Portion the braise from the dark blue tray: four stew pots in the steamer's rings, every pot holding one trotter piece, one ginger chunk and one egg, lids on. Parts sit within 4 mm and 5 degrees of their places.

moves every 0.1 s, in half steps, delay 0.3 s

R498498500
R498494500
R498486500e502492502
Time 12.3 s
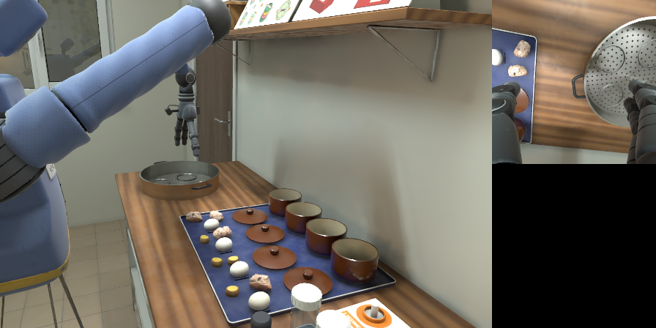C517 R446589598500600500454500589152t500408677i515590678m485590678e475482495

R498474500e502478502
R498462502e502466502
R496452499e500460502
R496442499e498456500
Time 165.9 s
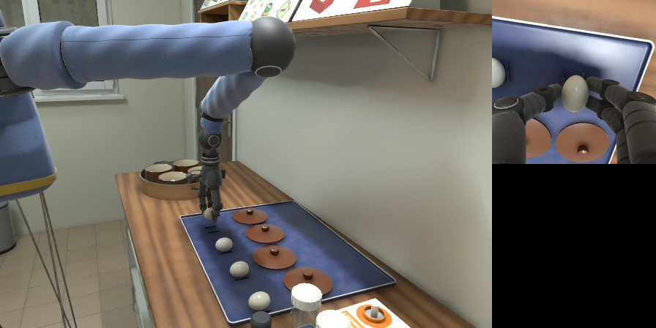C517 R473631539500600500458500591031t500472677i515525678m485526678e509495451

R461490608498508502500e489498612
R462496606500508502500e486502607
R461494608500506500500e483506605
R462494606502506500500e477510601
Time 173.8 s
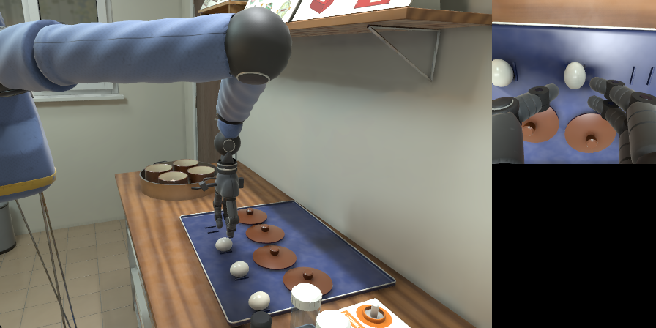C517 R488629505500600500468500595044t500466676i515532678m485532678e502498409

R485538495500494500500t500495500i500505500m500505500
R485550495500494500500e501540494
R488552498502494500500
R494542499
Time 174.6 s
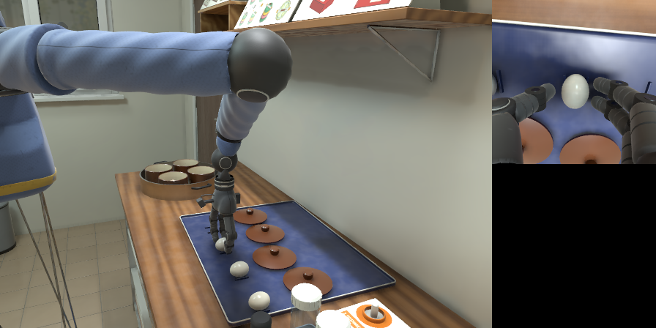C517 R486642504499600500464500593054t500461676i515538678m485538678e503505411

hold
R498498500
hold
R498498502
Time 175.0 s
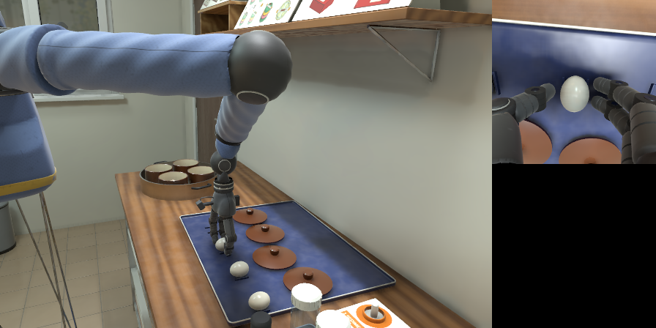C517 R486643504500600500464500593054t500461676i515538678m485538678e503506411

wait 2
R498496502
hold
Rt500504500i500495500m500495500
Rt500512500i500487500m500488500
Rm500488500
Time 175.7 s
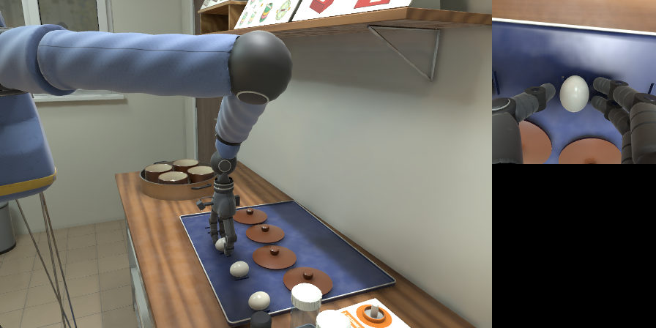C517 R486643504500600500464500593054t500461676i515538678m485538678e503506412

Rt500512500i500487500m500488500
Rt500503500i500498500m500499500
Rt500502499i500498499m500498499
Rt500505498i500496498m500496498
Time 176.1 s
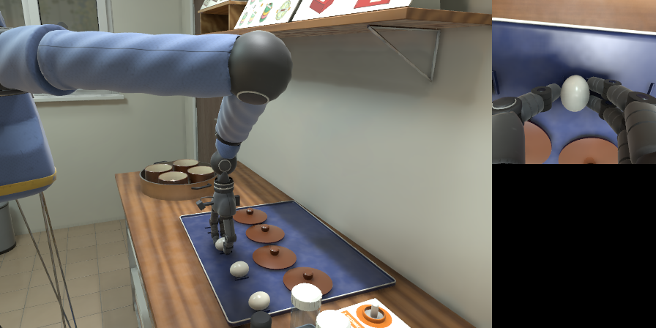C517 R486643504500600500464500593035t500470677i515528679m485528679e503506412

Ri500495498
Rt500507498i500494498m500495498
Rm500495499
R496492499
R496472499
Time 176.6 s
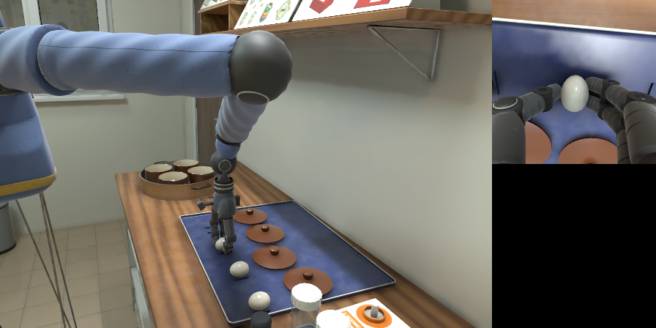C517 R486643504500600500464500593033t500471677i515526678m485527678e503506412

R498446502
R494418507
R489400516e496458491
R473408541500502500500e505458526
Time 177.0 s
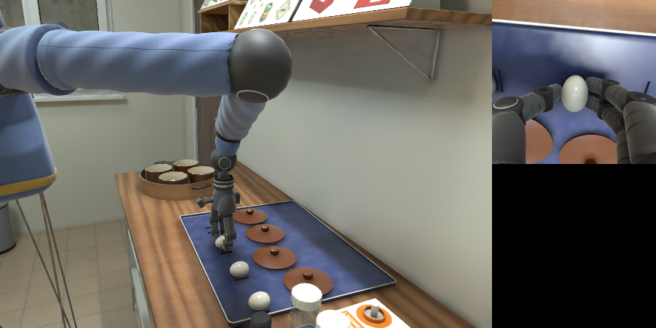C517 R486640504500600500464500593031t500472676i515525678m485526678e503506411

R459428569498504500500e519462567
R447460589498506502500e526474603
R441482600
R439496600500504502500
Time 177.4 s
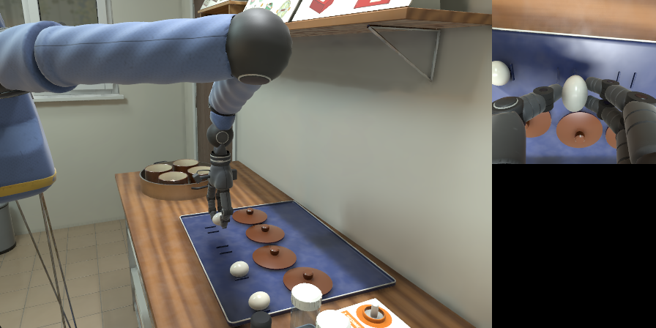C517 R482622510500600501465499594030t500473676i515525678m485526678e503498411

R439494600502504500500e515500615
R439494598502506500500e508496618
R439496598e502498621
R439496600502504500500e496502620
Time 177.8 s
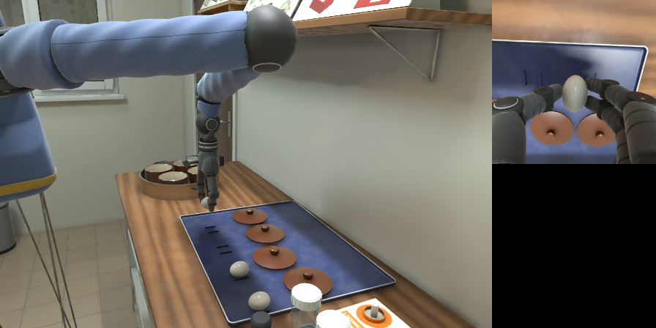C517 R471619530500600500468500595030t500473676i515525678m485525678e508494435

R438496602502504500500e492504617
R441496600502506500500e490506608
R439496598e484508609
R439496598502504500500e478508608
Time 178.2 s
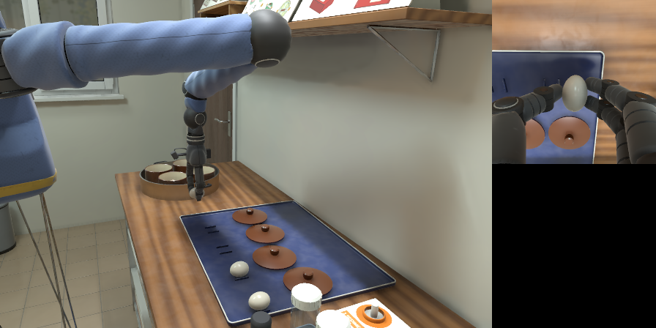C517 R459618551500600500471500596030t500473676i515525678m485525678e509493462

R439496600502504500500e474508605
R441496598502506500500e469508602
R441496598e465508601
R439496600502504498500e461508600
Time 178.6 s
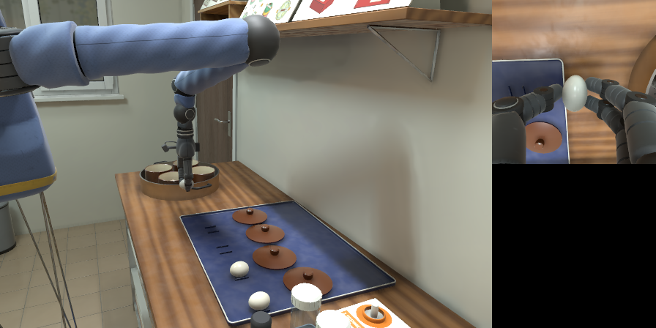C517 R446618572499600501475499597030t500473676i515525678m485525678e505493488

R439496600504504499500e461512592
R439498598502506500500e452506594
R441494598502504500500e441476598
R439494600502504500500e437474595
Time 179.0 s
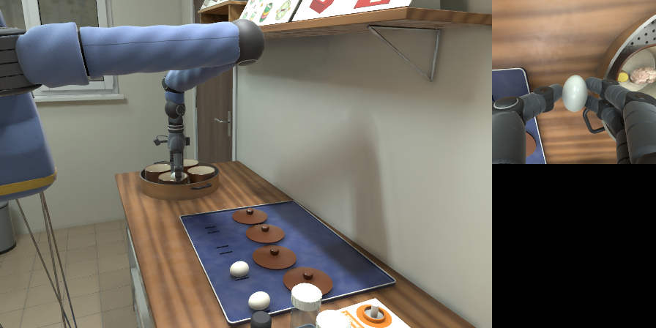C517 R434618594500600501478499598029t500473676i515525678m485525678e497494511

R439494600504504499500e437490589
R441496598504504499500e438508583
R441496598502504500500e439514577
R441496598502506500500e433514578
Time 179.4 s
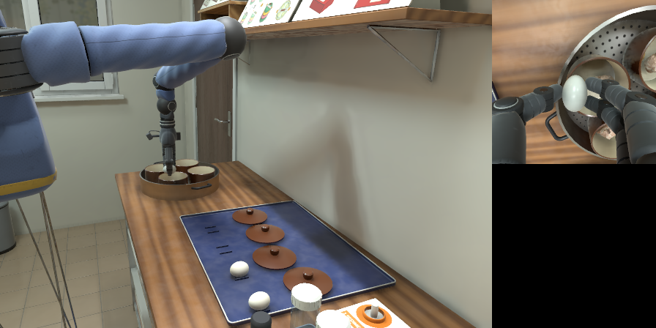C517 R422618614499600501481499598029t500473676i515525678m485525678e484491532

R439500598e427516579
R441508596502504498500e425522574
R445522587e429532567
R464544556e455540542
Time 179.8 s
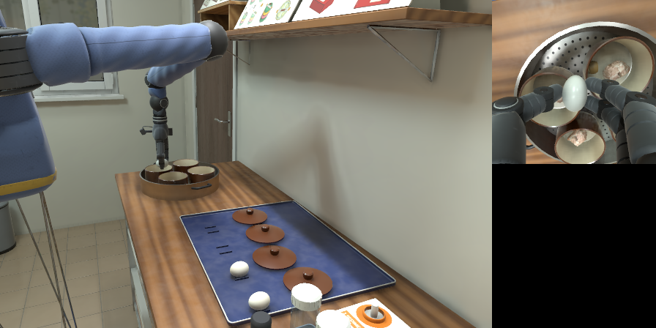C517 R410617636499600502485498599029t500473676i515525678m485525678e470492550

R485558523e479544520
R498554502e494542507
R500530498e504526503
R499514496502500500500e507512497
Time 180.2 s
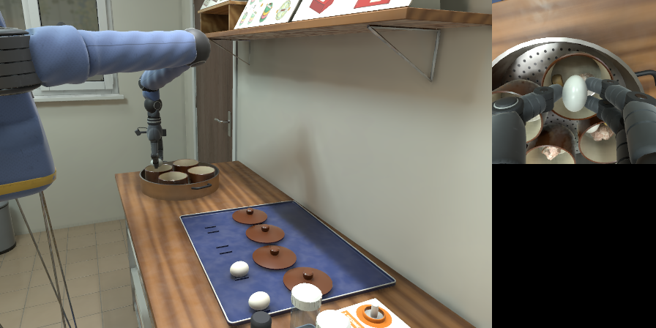C517 R401624651500600502486498599029t500473676i515525678m485525678e456497564

Re502506498
hold
hold
hold
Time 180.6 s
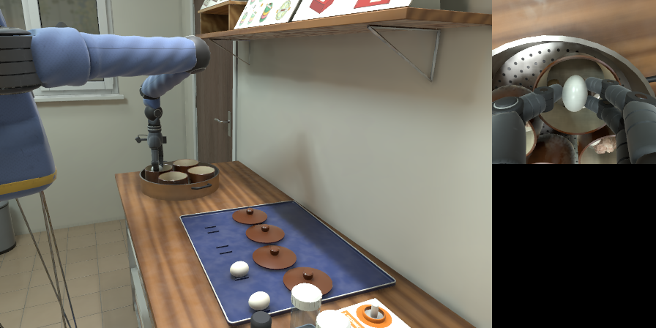C517 R401631651499600503486497599029t500473676i515525678m485525678e455503565

hold
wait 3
R498498498t500502500i500498500m500498500
Rt500499500i500499500m500499500
Rt500498500i500502500m500502500
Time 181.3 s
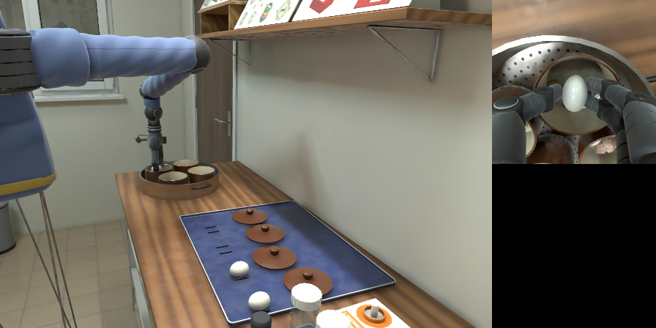C517 R401631651499600503486497599029t500473676i515525678m485525678e455503565

Rt500497500i500503500m500503500
Rt500497500i500504500m500505500
Rt500496500i500505500m500505500
Ri500504500m500504500
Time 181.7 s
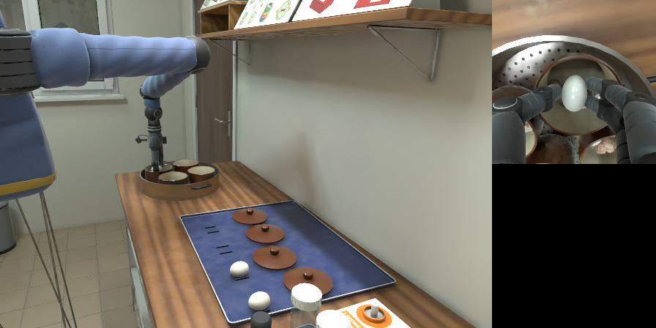C517 R401631651499600503486497599032t500471676i515526678m485526678e455503565

Ri500503500
Rt500499500i500502500
Rt500499500
R498478500t500498500
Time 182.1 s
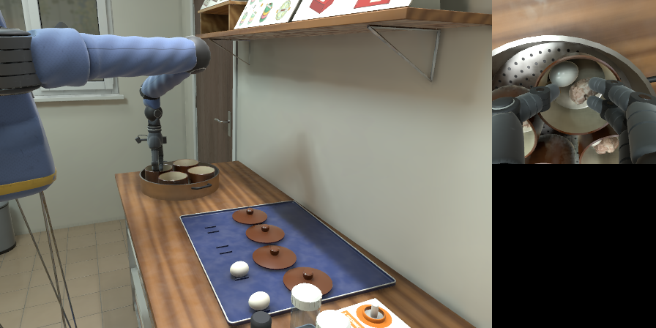C517 R401631651499600503486497599041t500467676i515531678m485531678e455503565

R498446498
R508430481t500499500
R525440450500498500500e545458458
R542462423e561468443
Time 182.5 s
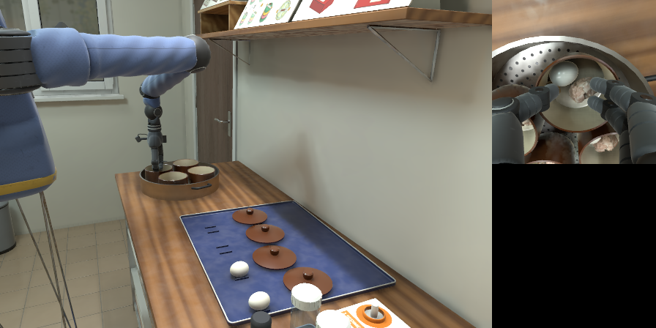C517 R401628651499600503486497599043t500466676i515532678m485532678e456502564

R552482407498498500500e571484431
R553496403498496502500e573492425
R553500403498496502500e566494426
R551500402498496500500e565492422
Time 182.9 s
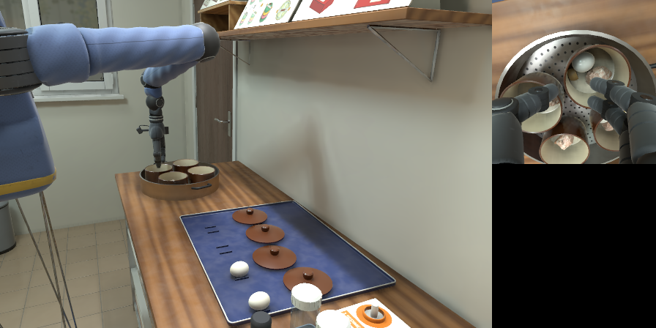C517 R408618639500600503485497599044t500465676i515532678m485532678e464494556

R551500402498496500500e564496417
R551500402e558496418
R552498405498498500500e554494415
R552498405498496500500e553498411
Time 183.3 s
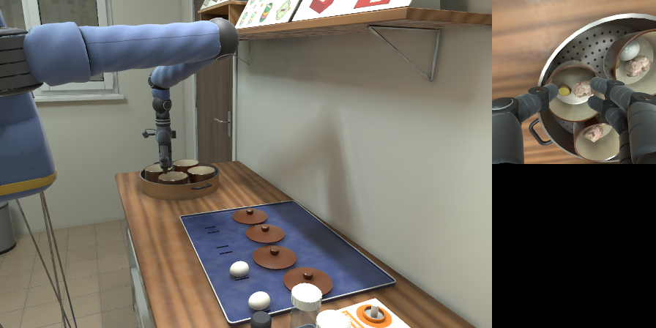C517 R419618618500600503482496598044t500465676i515532678m485532678e479491540

R553502403496496499500e549496410
R551502402496496499500e545498409
R550502404e542502407
R550504406498496500500e541500400
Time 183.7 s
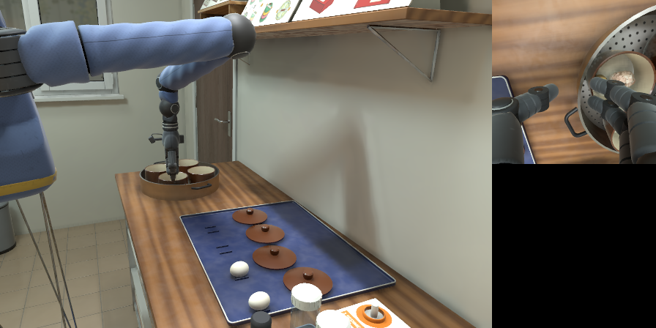C517 R430618598499600503480497598044t500465676i515532678m485532678e491490521

R550506404e535500399
R552504405498496500500e532502394
R552504405e529502390
R550506404498496502500e523506390
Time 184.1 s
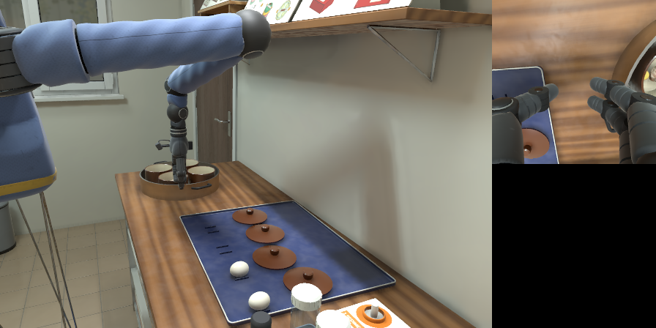C517 R442619577500600503477497597044t500465676i515532678m485532678e500489501

R550506404e520508386
R550508404498496500500e516510383
R550506404e510508382
R550508404498498500500e504508380
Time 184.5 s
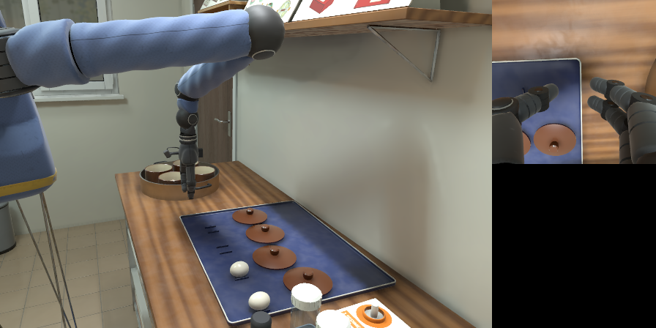C517 R453621557499600502475498597044t500465676i515532678m485532678e506489478

R552506405498496500500e499510377
R552506405e493514376
R550506404498496498500e489512377
R550508404e483516376
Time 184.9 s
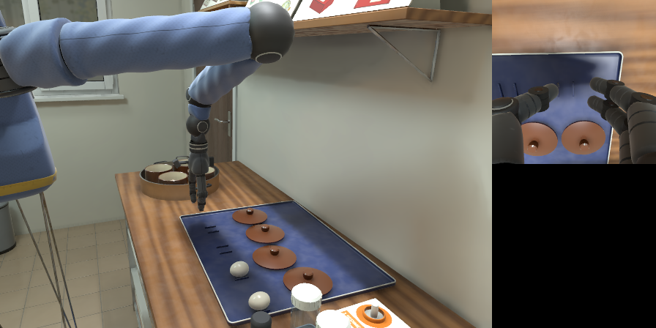C517 R464623537499600502473498596044t500465676i515532678m485532678e509490452

R550506404498496500500e476514377
R551508402e470516377
R550504404498498498500e465518383
R550506404498496498500e460522386
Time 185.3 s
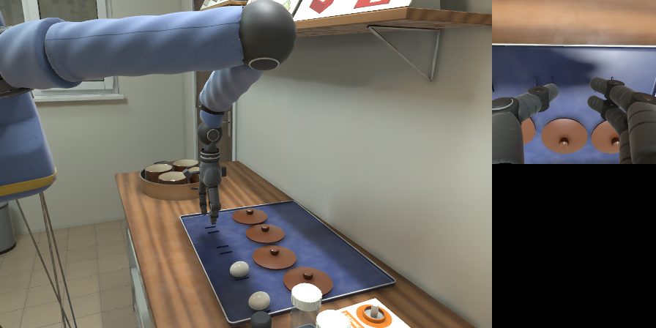C517 R476625516499600501470498595044t500465676i515532678m485532678e506492426

R550506406e456534389
R552506407498498500500e450544386
R552508405498498500500e448540397
R547506410498496498500e450524414
